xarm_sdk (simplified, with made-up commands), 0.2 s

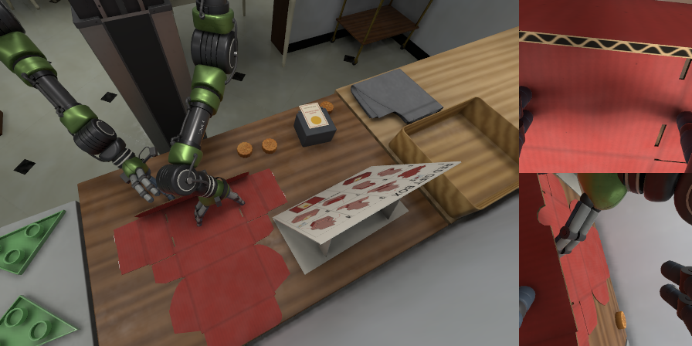R 344 -91 110, 91 38 -16, 24 -18 95, 113, tips 0 -73 142, 12 57 147, -12 57 147. L 417 47 17, 14 -2 -99, -1 100 -2, 126, tips 0 75 146, 12 -73 147, -12 -74 147. Base. Camera 680 41 736, -41 22 -88, 41 91 3
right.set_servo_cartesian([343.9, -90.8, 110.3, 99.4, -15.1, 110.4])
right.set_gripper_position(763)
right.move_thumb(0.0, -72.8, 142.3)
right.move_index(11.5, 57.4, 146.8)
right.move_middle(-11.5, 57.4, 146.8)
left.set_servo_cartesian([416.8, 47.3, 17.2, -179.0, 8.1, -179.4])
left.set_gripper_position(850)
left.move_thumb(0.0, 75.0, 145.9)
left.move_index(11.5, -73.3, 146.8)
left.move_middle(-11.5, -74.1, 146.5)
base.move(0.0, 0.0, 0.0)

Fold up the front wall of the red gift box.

right.set_servo_cartesian([327.5, -91.2, 115.8, 98.9, -15.0, 110.5])
right.set_gripper_position(734)
right.move_thumb(0.0, -67.6, 143.8)
right.move_index(11.5, 57.2, 146.7)
right.move_middle(-11.5, 57.2, 146.7)
left.set_servo_cartesian([414.1, 50.1, 2.4, -179.4, 7.9, -179.7])
left.set_gripper_position(789)
left.move_thumb(0.0, 57.8, 151.7)
left.move_index(11.5, -45.6, 152.8)
base.move(-0.1, 0.1, 0.0)
